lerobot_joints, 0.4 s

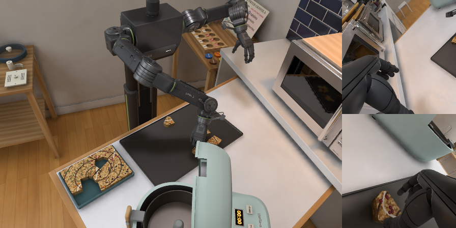R joints 94 4 -124 68 73 -78 123, 612 -67 50, 0 0 -100, 63 -78 0, 30, tips 13 10 105, 13 69 106, 6 36 62, -8 34 56, -18 33 50. L joints 151 86 -124 136 83 -81 50, 401 300 296, 0 -1 -100, -100 0 0, 81, tips 13 10 103, 18 -89 104, 3 -90 105, -11 -90 102, -24 -88 86. Torso joints 896. Base. Camera 1141 -608 991, -58 40 -71, 53 85 5
{"right_j1.pos": 94.2, "right_j2.pos": 3.6, "right_j3.pos": -124.2, "right_j4.pos": 67.8, "right_j5.pos": 72.8, "right_j6.pos": -77.5, "right_j7.pos": 122.6, "right_grip.pos": 37, "right_thumb_x.pos": 12.5, "right_thumb_y.pos": 10.3, "right_thumb_z.pos": 104.6, "right_index_x.pos": 12.8, "right_index_y.pos": 69.1, "right_index_z.pos": 105.8, "right_middle_x.pos": 5.6, "right_middle_y.pos": 36.3, "right_middle_z.pos": 62.3, "right_ring_x.pos": -8.1, "right_ring_y.pos": 33.9, "right_ring_z.pos": 55.6, "right_little_x.pos": -17.6, "right_little_y.pos": 32.8, "right_little_z.pos": 49.9, "left_j1.pos": 150.7, "left_j2.pos": 86.0, "left_j3.pos": -124.5, "left_j4.pos": 136.1, "left_j5.pos": 83.3, "left_j6.pos": -81.0, "left_j7.pos": 50.5, "left_grip.pos": 100, "left_thumb_x.pos": 12.7, "left_thumb_y.pos": 10.3, "left_thumb_z.pos": 103.3, "left_index_x.pos": 17.7, "left_index_y.pos": -89.0, "left_index_z.pos": 104.3, "left_middle_x.pos": 3.3, "left_middle_y.pos": -89.5, "left_middle_z.pos": 105.3, "left_ring_x.pos": -10.5, "left_ring_y.pos": -90.1, "left_ring_z.pos": 102.1, "left_little_x.pos": -23.7, "left_little_y.pos": -87.9, "left_little_z.pos": 85.7, "t1.pos": 895.8, "forward.pos": 0.0, "left.pos": 0.0, "turn_left.pos": 0.0}

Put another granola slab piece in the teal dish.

{"right_j1.pos": 92.5, "right_j2.pos": 3.1, "right_j3.pos": -124.7, "right_j4.pos": 66.6, "right_j5.pos": 71.8, "right_j6.pos": -76.7, "right_j7.pos": 123.0, "right_grip.pos": 43, "right_thumb_x.pos": 12.6, "right_thumb_y.pos": 6.8, "right_thumb_z.pos": 104.5, "right_index_x.pos": 12.8, "right_index_y.pos": 72.1, "right_index_z.pos": 105.8, "right_middle_x.pos": 5.6, "right_middle_y.pos": 36.4, "right_middle_z.pos": 62.4, "right_ring_x.pos": -8.1, "right_ring_y.pos": 34.0, "right_ring_z.pos": 55.0, "right_little_x.pos": -17.4, "right_little_y.pos": 32.9, "right_little_z.pos": 49.8, "left_j1.pos": 150.7, "left_j2.pos": 86.0, "left_j3.pos": -124.5, "left_j4.pos": 136.1, "left_j5.pos": 83.3, "left_j6.pos": -81.0, "left_j7.pos": 50.5, "left_grip.pos": 100, "left_thumb_x.pos": 12.6, "left_thumb_y.pos": 10.3, "left_thumb_z.pos": 103.3, "left_index_x.pos": 17.7, "left_index_y.pos": -89.0, "left_index_z.pos": 104.3, "left_middle_x.pos": 3.3, "left_middle_y.pos": -89.5, "left_middle_z.pos": 105.3, "left_ring_x.pos": -10.5, "left_ring_y.pos": -90.1, "left_ring_z.pos": 102.1, "left_little_x.pos": -23.7, "left_little_y.pos": -87.9, "left_little_z.pos": 85.7, "t1.pos": 895.8, "forward.pos": 0.1, "left.pos": -0.1, "turn_left.pos": 0.0}
